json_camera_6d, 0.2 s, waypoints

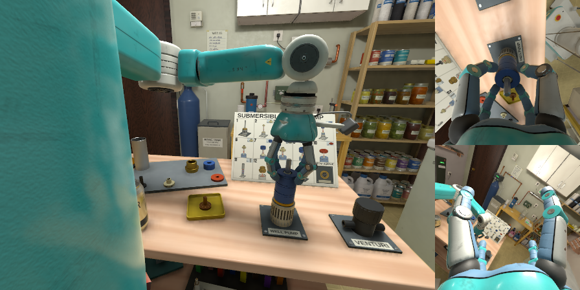R 245 -299 -32, -21 -25 94, 95 18 26, 126, tips 0 -73 123, 72 0 123, 0 72 123, -72 0 123. L 147 57 381, -1 94 33, 38 31 -87, 45, tips 0 29 123, 30 0 123, 0 -29 123, -29 0 124. Base. Head 60 19. Camera 306, 0 -95 -33
{"right": {"position": [0.245, -0.299, -0.032], "rotation": [0.234, -0.951, -0.200, 0.949, 0.179, 0.260], "gripper": 0.126, "thumb": [0.000, -0.073, 0.123], "index": [0.072, 0.000, 0.123], "middle": [0.000, 0.072, 0.123], "ring": [-0.072, 0.000, 0.123]}, "left": {"position": [0.147, 0.057, 0.381], "rotation": [0.924, -0.121, 0.363, 0.383, 0.308, -0.871], "gripper": 0.045, "thumb": [0.000, 0.029, 0.123], "index": [0.030, 0.000, 0.123], "middle": [0.000, -0.029, 0.123], "ring": [-0.029, 0.000, 0.124]}, "base": [0.000, 0.000, 0.000], "head": [1.041, 0.331]}

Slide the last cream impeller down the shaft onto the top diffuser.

{"right": {"position": [0.246, -0.299, -0.032], "rotation": [0.234, -0.952, -0.200, 0.949, 0.179, 0.260], "gripper": 0.126, "thumb": [0.000, -0.073, 0.123], "index": [0.072, 0.000, 0.123], "middle": [0.000, 0.072, 0.123], "ring": [-0.072, 0.000, 0.123]}, "left": {"position": [0.147, 0.043, 0.376], "rotation": [0.924, -0.121, 0.364, 0.383, 0.308, -0.871], "gripper": 0.049, "thumb": [0.000, 0.031, 0.123], "index": [0.031, 0.000, 0.123], "middle": [0.000, -0.031, 0.123], "ring": [-0.030, 0.000, 0.124]}, "base": [0.000, 0.000, 0.001], "head": [1.041, 0.331]}
